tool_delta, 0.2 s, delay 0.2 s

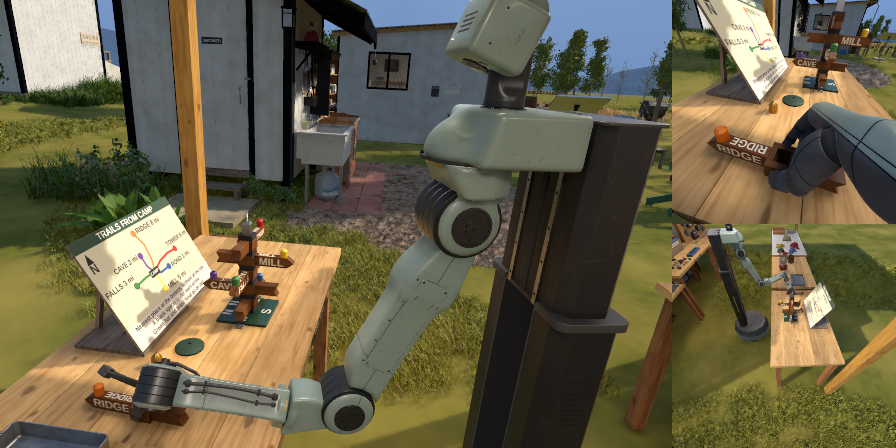R -394 710 760, -49 86 14, 20 -4 98, 25, tips 19 25 149, 20 87 150, 8 52 88, -14 48 78. Base. Camera 740, 2 33 94, 100 -5 0

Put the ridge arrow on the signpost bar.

R506504489500500500481t507557474i511444472m500500493r500500495 B500500500
